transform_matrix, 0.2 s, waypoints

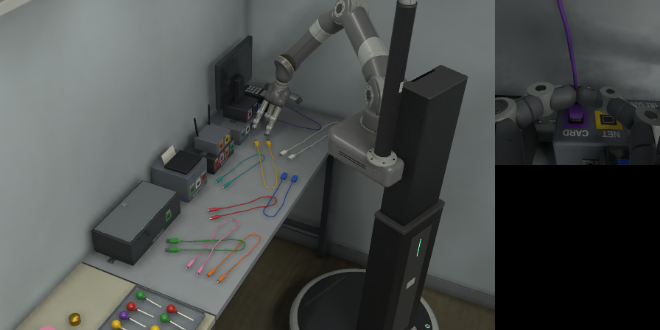R 702 -122 38, 20 7 -98, -37 93 0, 0, tips 0 -13 158, 30 105 171, 0 8 161, -30 108 170. Base. Camera -972 1520 1523, 60 -54 -60, -66 -75 1
matrix: -0.909 -0.365 0.200 0.702 -0.358 0.931 0.074 -0.122 -0.214 -0.004 -0.977 0.038; gripper: 0.000; thumb: 0.000 -0.013 0.158; index: 0.030 0.105 0.171; middle: 0.000 0.008 0.161; ring: -0.030 0.108 0.170
base: 0.000 0.000 0.000

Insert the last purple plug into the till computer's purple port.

matrix: -0.908 -0.367 0.203 0.704 -0.359 0.930 0.075 -0.120 -0.216 -0.005 -0.976 0.038; thumb: 0.000 -0.009 0.156; index: 0.030 0.104 0.172; middle: 0.000 0.001 0.157; ring: -0.030 0.104 0.172
